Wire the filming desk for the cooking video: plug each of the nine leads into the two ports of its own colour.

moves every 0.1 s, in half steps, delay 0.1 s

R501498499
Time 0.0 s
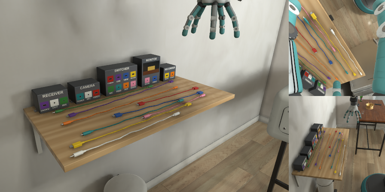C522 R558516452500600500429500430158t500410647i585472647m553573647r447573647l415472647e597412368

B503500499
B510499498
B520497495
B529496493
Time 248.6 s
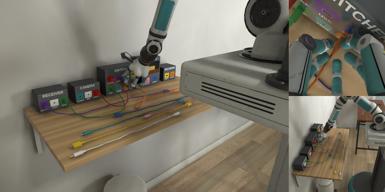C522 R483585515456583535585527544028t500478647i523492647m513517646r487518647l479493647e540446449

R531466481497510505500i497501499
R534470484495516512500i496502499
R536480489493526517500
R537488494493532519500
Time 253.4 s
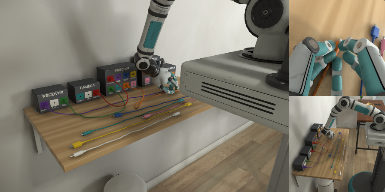C522 R538594522564566539531525408019t500482647i516495647m510514647r490513647l494493643e530465455

R507512496t500507499i494502500m497496500r503495500l496503504
R507512496t500507499m497496500
R507512496t500505498i497501499m499499499r501498499l493501503
R507512499t500508496i493502496m497495497r504494496l497501501
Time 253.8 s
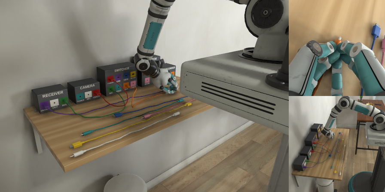C522 R538595521564566539531524408010t500486649i512496648m508511647r493509647l499498642e530466455

R506510500t500505498i498501498m498497499r501498499l490499505
Ri498500499m498497500l487498507
R504508499499500499500l485498508
Rt500504498r500498500l485498508
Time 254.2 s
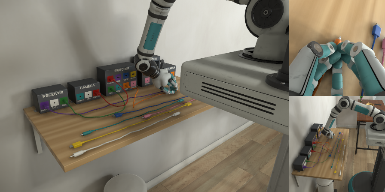C522 R538595521565566539531524408009t500486649i512496648m508510647r494509647l500498641e529467455

Ri497501499l483498508
R506506500r500498500l482497509
R506502500l481498509
R506496500l480497510
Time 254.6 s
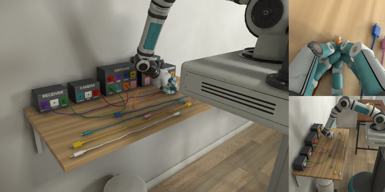C522 R538595521565566539531524408009t500486649i512496648m508510648r494509647l499498642e529467455

R504490499r500497499l485498507
R504484499r502498499l489498506
R504476499l492499504
R504472499r502498498l499500501
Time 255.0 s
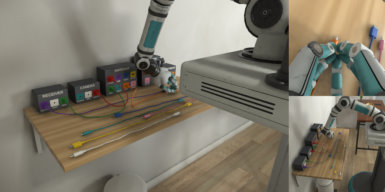C522 R539593521565566539531523408008t500487648i511496648m507509647r492510648l489497647e530465454

R501472499l502501499
R501476499l503501498
R501486499
hold
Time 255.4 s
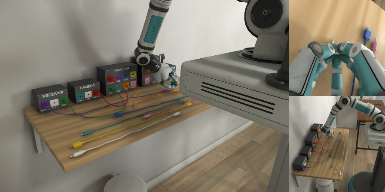C522 R539587521565566539531524408008t500488648i511496648m507509647r493510648l489496648e531461453

hold
R500498497
R499496496t500500499i500500499m500500499r500500499l500500499
R495496491t500497499i504499499m502503499r498503499l497499499
R489498488t500493499i507498499m504506499r496505499l494498499
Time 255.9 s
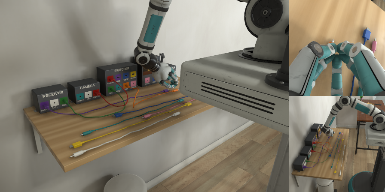C522 R538587521565566539531523408008t500488647i511496648m507509647r493510647l488496647e531460453

R483498483t500492500i509497500m505507500r495507500l492497500
R479498479t500494500i507498500
R481500479
R487500485
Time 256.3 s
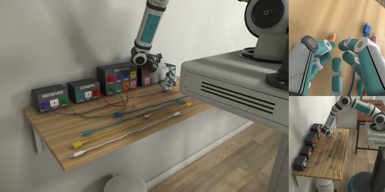C522 R534587518565565539531524408023t500480647i518494647m511516647r489516647l482494647e529460451

R492500491
R496500496
hold
hold
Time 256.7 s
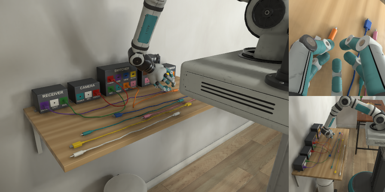C522 R532587515565565539531523408026t500479647i520494646m512517647r487517647l480493647e527460449

hold
R508502506
R513504512
R520510520
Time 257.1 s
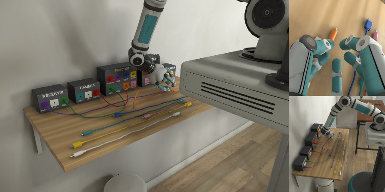C522 R533588516565565539531523408026t500479647i520494646m512517647r487517647l480493647e527460450

R524512527
R525516526
R521516521
R513516512
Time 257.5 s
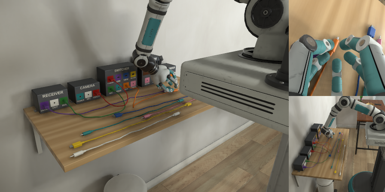C522 R537591521565566538531523408026t500479647i520494646m512517647r487517647l480493647e529463453

R507516505
R506516500
R507514499t500502500i499500500m499498500r502498500l495502502
R507514499t500505500i495501500m497495500r504495500l497504503
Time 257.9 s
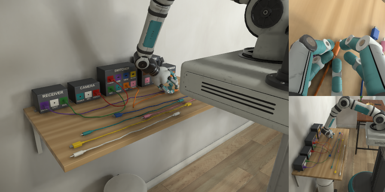C522 R538593523564566539531524408026t500479647i520494646m512517647r487517647l490492643e530465455

R506514498t500505500l496504504
R506514498t500505500i495502500m496495500r504495500l495504505
R506514498t500506499i495502500m496495499r504495499l496504504
Rt500507499i495502500m496495499r503495499l495503504
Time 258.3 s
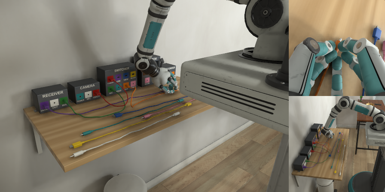C522 R538594523564566539531524408015t500483648i515495647m509512647r492512647l497494642e530466455

R507512496t500507499i495502500
R507512496t500505497i496501498m497497498r502496498l494501503
R507512496t500507496i494502496m496495497r504494497l496501502
hold
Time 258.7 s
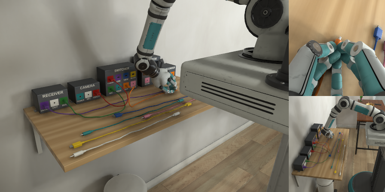C522 R537595523564566539531524408009t500485648i512496647m507509647r493509647l500497641e530467455

Rt500507497i494502497r504495497
hold
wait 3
R507506496
R507500496
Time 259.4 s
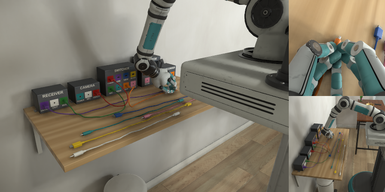C522 R537595523564566539531524408007t500486648i512496647m507508647r493508647l501498641e530467455

R509492498i495502497l494501503
R506484498l494501503
R503476497
R501472499
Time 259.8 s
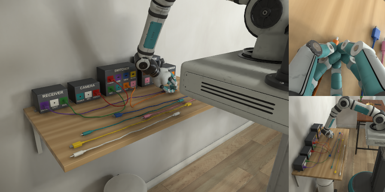C522 R538594523565566539531524408008t500486648i512496647m506509647r492508647l500498641e530466455

R501472499t500504499i499500500m500499500r502500500l491499506
R501476499t500504498i498501499m499498499r503498498l492499505
R501486499t500506497i495502497m497495497r505495496l495500503
R503494500t500504499i497501500m499498500r503499499l492498505
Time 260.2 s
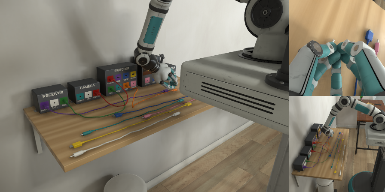C522 R538588523565566539531524408009t500486648i512496647m506509647r492509648l499499642e531462453

Rt500504499m499499500
hold
R501498499
R497498497499500501500
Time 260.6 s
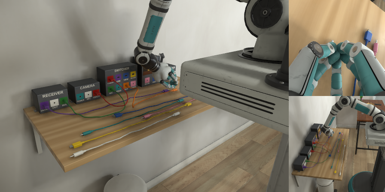C522 R538588523565566539531523408009t500487649i511496648m506510648r492510648l498499643e531461453

R492498494497498503500t500502498i499500499m500499499r502498498l492498504
R482500489497496505500t500499498i503499499m502502499r500501498l489497504
R473502481495496510500t500496498i506498499m504505499r498504498l486496503
R465502475492494512500t500493498i509498499m506507499r496506498l486496502
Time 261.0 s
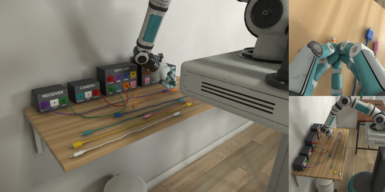C522 R536588522563567539532523408010t500486648i511496647m506510647r491511648l494498644e531460452

R460502474491494514500i507498500r496505500
R466504480492494512500t500496500
R477504486495496510500
R489504491
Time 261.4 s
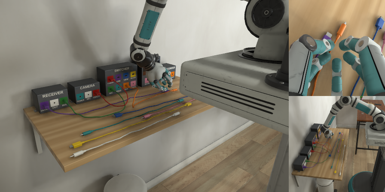C522 R527589517555575537534520408024t500479646i519494647m512516646r488516647l481494646e529457449

R495502494
R500500497499500501500
R501500499
hold
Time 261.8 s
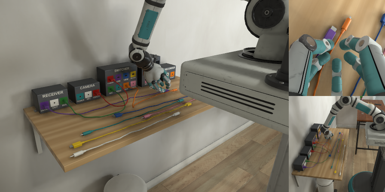C522 R525589515553577536535520408026t500479647i520494647m512517646r488517647l480494646e529457449

hold
R503504500
R503510500
R503518500
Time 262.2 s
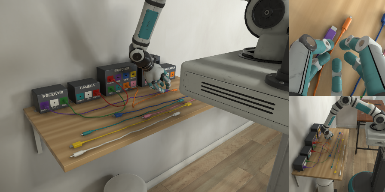C522 R525590515553577536535519408026t500479647i520494647m512517646r488517647l480494646e529457449

R501520499
R503514497
R506508495
R515504490
